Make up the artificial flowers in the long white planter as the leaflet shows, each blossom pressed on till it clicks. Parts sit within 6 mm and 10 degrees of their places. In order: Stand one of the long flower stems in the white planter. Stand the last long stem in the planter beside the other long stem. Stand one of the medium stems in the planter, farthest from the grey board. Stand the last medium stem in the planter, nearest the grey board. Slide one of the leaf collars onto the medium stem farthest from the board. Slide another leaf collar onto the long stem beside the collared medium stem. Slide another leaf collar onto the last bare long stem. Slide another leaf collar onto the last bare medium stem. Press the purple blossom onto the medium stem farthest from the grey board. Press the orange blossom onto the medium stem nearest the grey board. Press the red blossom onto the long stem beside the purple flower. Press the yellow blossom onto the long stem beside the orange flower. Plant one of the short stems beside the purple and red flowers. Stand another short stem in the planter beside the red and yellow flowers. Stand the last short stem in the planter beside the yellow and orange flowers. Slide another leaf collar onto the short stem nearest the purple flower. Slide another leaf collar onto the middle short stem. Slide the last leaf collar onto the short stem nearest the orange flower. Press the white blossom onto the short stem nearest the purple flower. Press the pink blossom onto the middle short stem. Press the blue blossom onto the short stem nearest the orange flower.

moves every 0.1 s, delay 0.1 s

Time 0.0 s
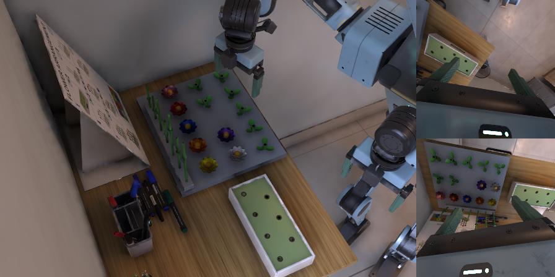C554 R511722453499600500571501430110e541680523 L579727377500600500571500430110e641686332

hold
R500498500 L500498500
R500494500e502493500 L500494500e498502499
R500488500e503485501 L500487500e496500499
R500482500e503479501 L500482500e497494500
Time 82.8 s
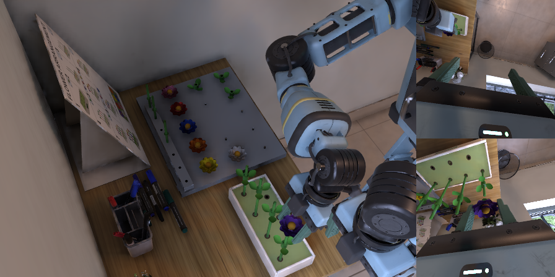C554 R534738360468594487539501408050e540696443 L548681318500600500541500409110e619645292

hold
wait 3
R500501501
hold
hold
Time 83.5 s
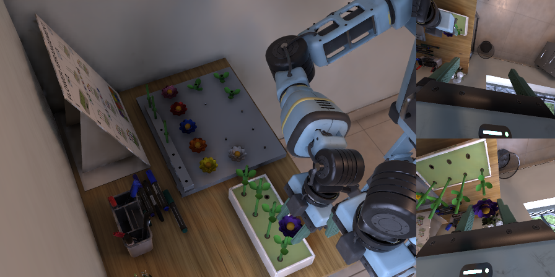C554 R534738361468594487539501408050e540696443 L548681318499600500541500409110e619645292

hold
R500506500
R500512500499500500500
R500515500
R500515500
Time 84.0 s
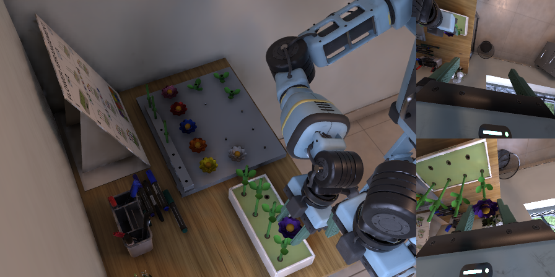C554 R534741361468594487539500408050e541699444 L548681318499600500541500409110e619645292

R500514500
R500512500
R500511500
R500514501
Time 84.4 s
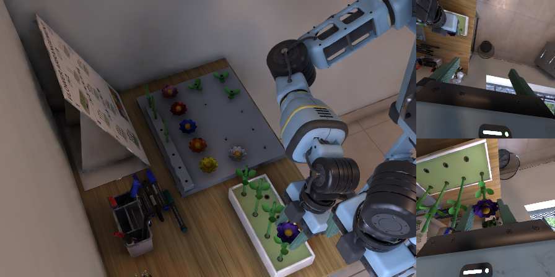C554 R534746360467594486539500408050e541700444 L549680318499600500541500409110e619644292

R500515501
hold
R499508502
R499502502
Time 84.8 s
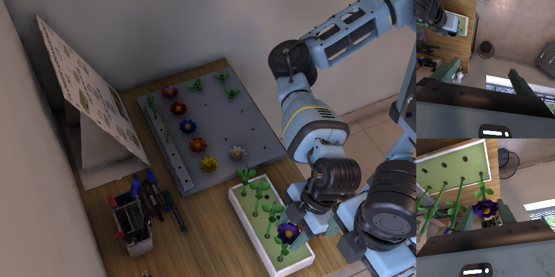C554 R534746360467593485540500408050e542701444 L549681318500600500541500409110e619645292

R498501502
hold
hold
R500501501
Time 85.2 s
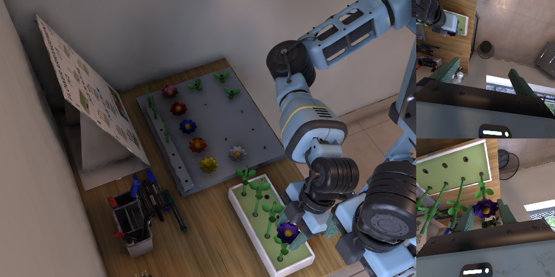C554 R534746360468594485540499408050e541701444 L548681318500600500541500409110e619645292

R500501501501500500511
hold
hold
hold
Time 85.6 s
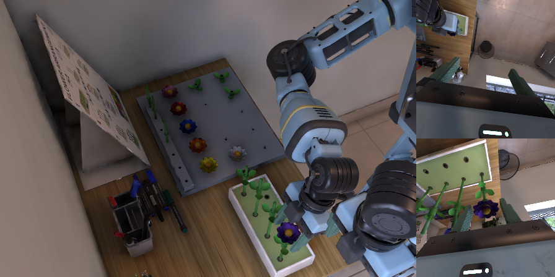C554 R534746361468594486539500408061e541701444 L548680318499600500541500409110e619645292

R501497500
R503487501e497491499
R505476504e494486500
R501468512
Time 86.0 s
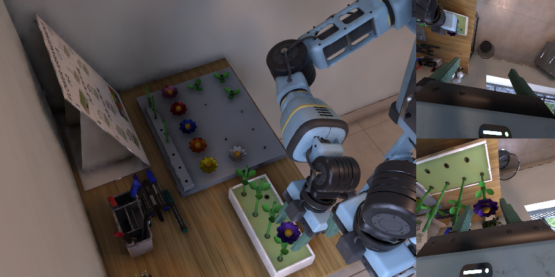C554 R535742361468594486540500408061e540698444 L548680318499600500541500409110e619644292

R495467520501500500500
R482475529
R471487536
R465500538
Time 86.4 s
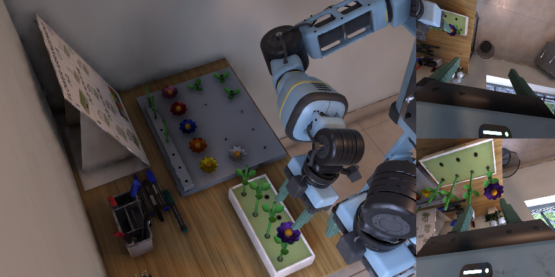C554 R530730371468594487540501408061e535693455 L549680318499600500541501409110e619645292

R464508537
R466515536e496501541
R468519536
R471523537
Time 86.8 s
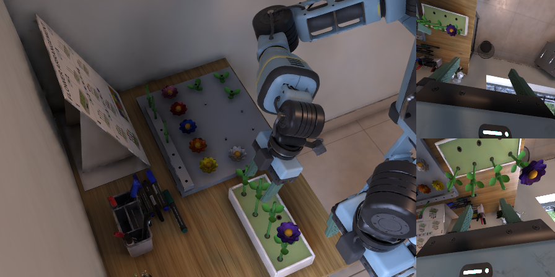C554 R515734388468594487540500408061e533694473 L548680318499600500541500409110e619645292

R473526537
R476527537
R478528538
R480528539
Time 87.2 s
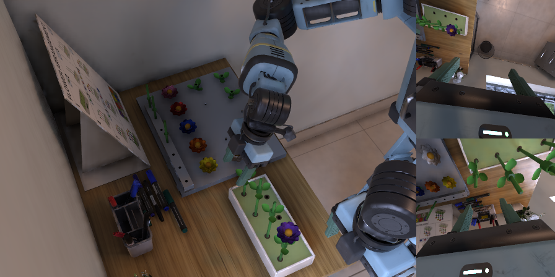C554 R504745404468594487540501408061e536698489 L548681318499600500541500409110e619645292

R481528540e509502533
R482528540e509500531
R482528540e511501529
R483528540e512502526
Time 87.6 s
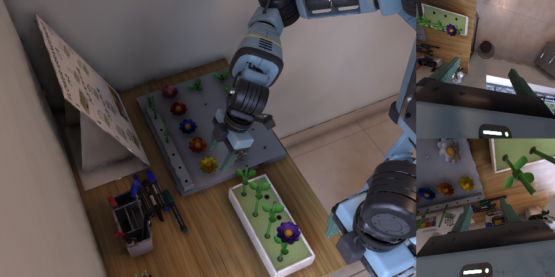C554 R496758422468594487540501408061e541699502 L548681318499600500541500409110e619645292

R483528540e511502523
R483530540e511502520
R484530538e510503517
R486523531e507502512
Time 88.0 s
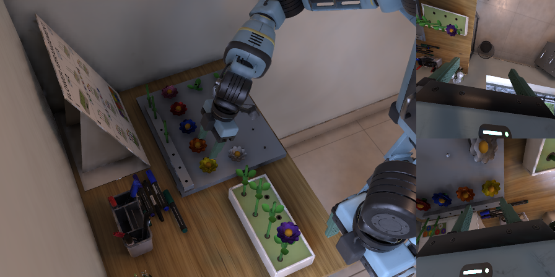C554 R488770440468594487540501408061e546700511 L548680318499600500541500409110e619644292

R491518523
R495508512
hold
hold
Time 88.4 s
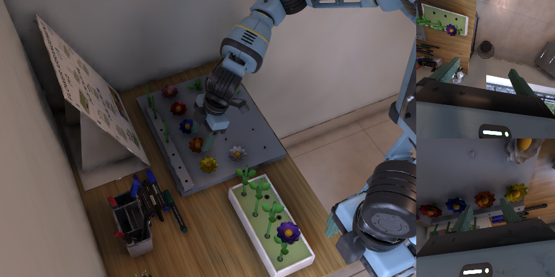C554 R485777448468594487540501408061e547700513 L548680318499600500541500409110e619645292

hold
R497511498500500500503
R495521497
R495523497
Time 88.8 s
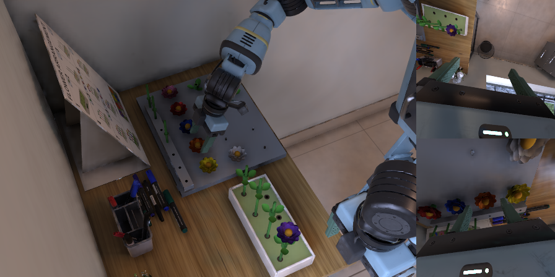C554 R484781448468594487540501408064e547703511 L549681318499600500541500409110e619645292

R496517498
R498509499
R499503500
hold
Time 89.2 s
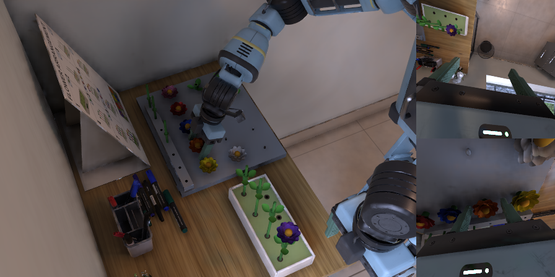C554 R483786447468594487540501408064e546705509 L549680318499600500541500409110e619645292

hold
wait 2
R500500500500500500474
hold
hold
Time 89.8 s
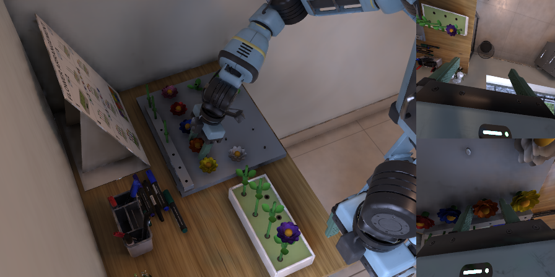C554 R483786447468594487540501408051e546705508 L548681318499600500541500409110e619645292

hold
R500495500
R500487500
R502475497
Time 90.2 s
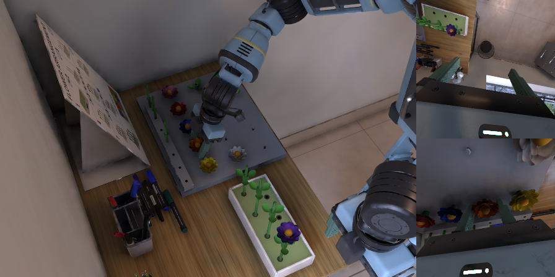C554 R483783447468594487540501408050e546704509 L548681318500600500541500409110e619645292

R507464492
R512459485
R516461479e494486500
R519464473
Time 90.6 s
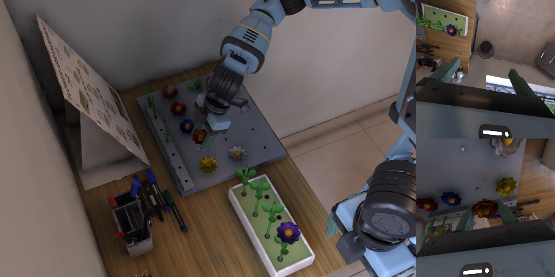C554 R488767441467594487540501408050e545698512 L549680318499600500541500409110e619645292

R520466471
R522468470
R522469469
R522470468
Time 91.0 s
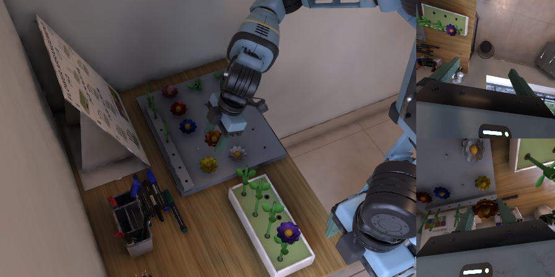C554 R497752428468594487540501408050e542696507 L548681318500600500541500409110e619645292

R523472468
R526475467e489495475
R528478466
R525482470
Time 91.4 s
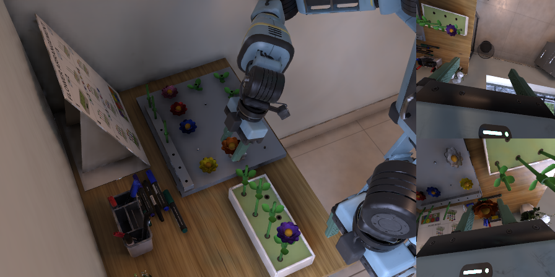C554 R508741413468594487540501408050e537694496 L548680318500600500541500409110e619645292

R520488477
R513494486
R506498494
hold
